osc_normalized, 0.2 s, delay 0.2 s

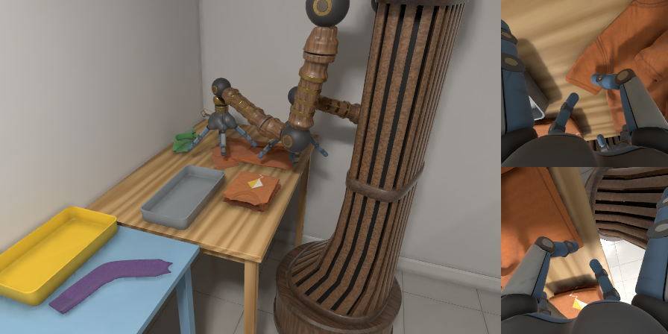R 274 52 864, 0 0 -100, -70 71 0, 38, tips 0 -29 179, 146 0 158, 0 28 179, -146 0 157. L 552 210 879, 0 0 -100, 74 -68 0, 42, tips 0 31 179, 144 0 160, 0 -31 179, -146 0 158. Base. Camera -482 1291 1580, 55 -69 -47, -77 -63 2

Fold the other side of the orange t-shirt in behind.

[0.038, 0.001, -0.009, 0.000, 0.000, 0.000, 0.61, 0.000, 0.000, 0.000, 0.000, 0.000, 0.000, 0.000, 0.000, 0.000, 0.000, 0.000, 0.000, -0.023, 0.001, -0.017, -0.001, 0.002, 0.014, 0.57, 0.000, 0.000, 0.000, 0.000, 0.000, 0.000, 0.000, 0.000, 0.000, 0.000, 0.000, 0.000, 0.000, 0.000, 0.000]
